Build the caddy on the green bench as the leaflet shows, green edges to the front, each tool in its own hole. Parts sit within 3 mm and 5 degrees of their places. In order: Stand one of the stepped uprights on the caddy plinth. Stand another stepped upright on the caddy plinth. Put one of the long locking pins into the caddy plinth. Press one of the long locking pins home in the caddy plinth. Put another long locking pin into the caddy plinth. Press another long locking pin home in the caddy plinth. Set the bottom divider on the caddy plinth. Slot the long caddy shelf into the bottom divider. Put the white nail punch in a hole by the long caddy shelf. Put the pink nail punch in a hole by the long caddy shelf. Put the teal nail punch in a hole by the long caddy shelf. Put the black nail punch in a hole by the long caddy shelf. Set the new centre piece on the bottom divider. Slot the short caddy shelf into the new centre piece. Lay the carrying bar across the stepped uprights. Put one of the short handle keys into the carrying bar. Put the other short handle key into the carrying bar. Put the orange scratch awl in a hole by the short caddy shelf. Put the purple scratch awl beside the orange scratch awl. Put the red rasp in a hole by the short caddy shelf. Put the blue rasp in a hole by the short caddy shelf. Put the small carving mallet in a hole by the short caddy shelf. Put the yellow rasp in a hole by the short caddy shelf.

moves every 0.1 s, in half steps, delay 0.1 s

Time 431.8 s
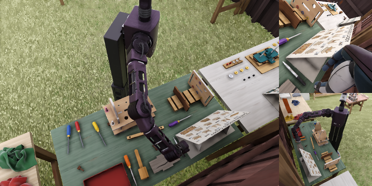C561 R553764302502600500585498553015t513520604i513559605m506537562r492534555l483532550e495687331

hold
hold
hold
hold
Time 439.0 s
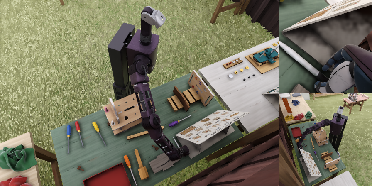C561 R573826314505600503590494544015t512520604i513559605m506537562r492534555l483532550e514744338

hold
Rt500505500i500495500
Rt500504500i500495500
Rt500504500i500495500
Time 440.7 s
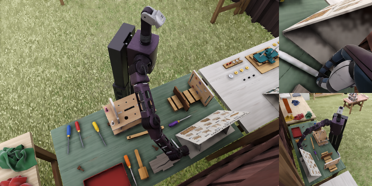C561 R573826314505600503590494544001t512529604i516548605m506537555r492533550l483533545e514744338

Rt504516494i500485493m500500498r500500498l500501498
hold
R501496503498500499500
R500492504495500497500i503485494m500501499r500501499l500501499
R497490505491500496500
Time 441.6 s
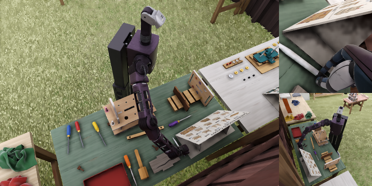C561 R572824314508599495590495543002t514529604i515549605m506538553r492534548l482534543e506739335

R479480521486514493500
R476486521487518494500
R475490519493520496500
R476494517498522499500
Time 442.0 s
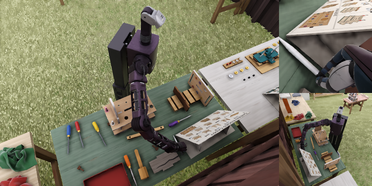C561 R568821317511598484594495534002t514529604i513549606m506538553r491535547l482535543e497733332

R475498514500524500500
R475498514500524500500
R476498513500522500500
R478498513500522500500t501515495i503484493r500501500
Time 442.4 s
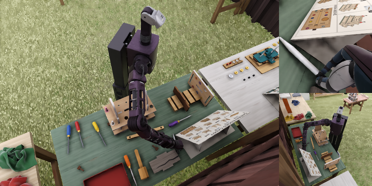C561 R563821320509598482598495518002t514529604i513549606m506538553r491535547l482535543e494728331

R480498513500524500500
R482498513500524500500
R484498514500524500500
R484498514500522500500
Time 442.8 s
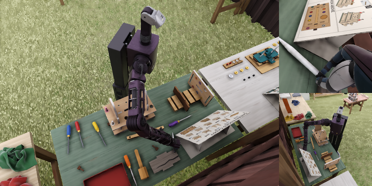C561 R559821322506598481600494502002t514528604i513548605m506538553r491536547l482535543e493726330

R485498513500522500500
R485498513500524500500e488502501
R484498514500524500500e486506502
R484498514499524502500e483508503
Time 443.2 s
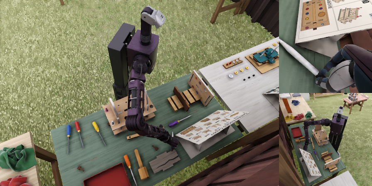C561 R556821324503598481599494486002t514528604i513548605m506538553r491536547l482535543e491726330

R485498513500522500500
R485498513500522500500
R487500513500524500500t501517494
R487500516500524500500
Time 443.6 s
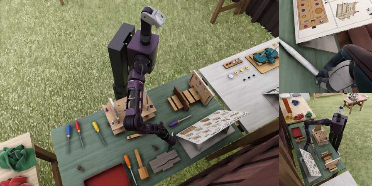C561 R552821326499598480595495470002t514528604i513548605m506538553r491536547l482535543e489727331

R489500517501524498500
R491500518501522498500
R492500521501522498500
R492502521502524501500
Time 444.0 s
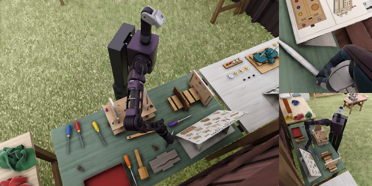C561 R550821329497598481589494455002t513528604i513548605m506538553r491536547l482535543e490728331

R491502518502524501500
R491500518501524498500
R490500520501522498500
R493500519503522499500t500516494
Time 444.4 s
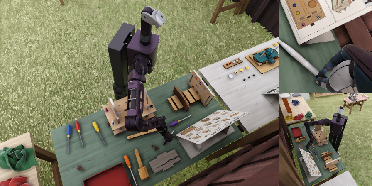C561 R548821333495598483580494441002t513528604i513548605m506538553r491536547l482535543e491730331

R495502515504518497500
R495504511504514496500
R496506509505510494500
R496508507505508494500
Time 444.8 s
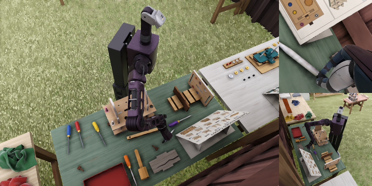C561 R547822335495599486573494432002t512528604i513548605m506538553r491536547l482535543e492732332

R498508508505508494500
R498506508507508495500
R498506508507506495500
R497508505506506492500
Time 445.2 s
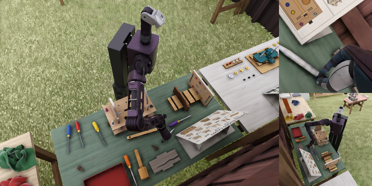C561 R547824337499600491568494427002t512528604i513548605m506538553r491536547l482535543e491733332

R497508505506506492500e502502501
R497506505505506494500
hold
hold
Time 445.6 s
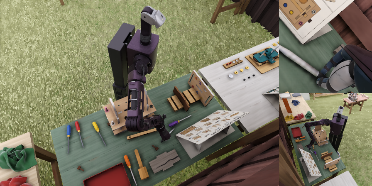C561 R546826338503600495565494424002t512528604i513548605m506538553r491536547l482535543e492733332

Rt503516494
hold
Rt502512496i502488496
Rt501504499i501496499
Rt500499500i500501500
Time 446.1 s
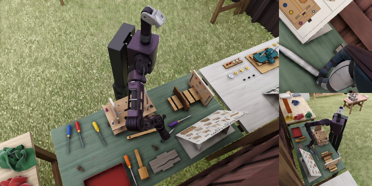C561 R546826338503600495565494424002t512528604i514549606m506538553r491536547l482535543e492733332

Rt500497500i500503500
Rt500495500i499504500
Rt500488500i499513499m500498503r500500501l500498502
Rt500491500i499510500m500498504r500498505l501498503
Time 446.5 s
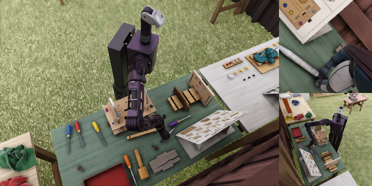C561 R546825338503600495565494424011t512522604i513555606m506537554r491536548l482535543e492733332

Rt501495500m500499506r500499504l500499504
Rm500500505
Rm500501505r500499503l500500501
R501496503l500500501
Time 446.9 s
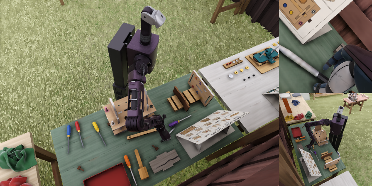C561 R546825338503600495565494424019t513517604i512561606m506536560r491534552l482533547e492733332

R500480500r500499503l500500501
R494460495l500500501
R478448482l501500501
R462446470l501500501
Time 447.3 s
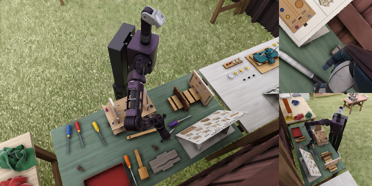C561 R544819336503600495565494424020t513517604i513561606m506537562r491533555l482533548e487729331

R458454468
R466464474l500500501
R483480485
hold
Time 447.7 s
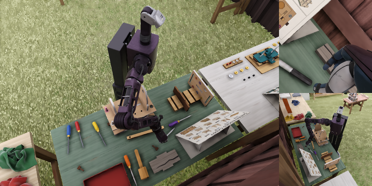C561 R537812331503600495565494424020t513517604i513561606m506537562r491533555l482533549e476722332

hold
hold
hold
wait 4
R524504496505504494500
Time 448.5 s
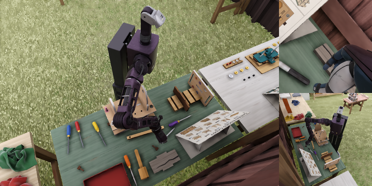C561 R538812330503600495565494424020t513517604i513561606m506537562r491533555l482533549e476722332

R550508489512508486500
R572510480517510479500
R582508474520512474500i500498500
R582506470521514470500t500505499i500494499
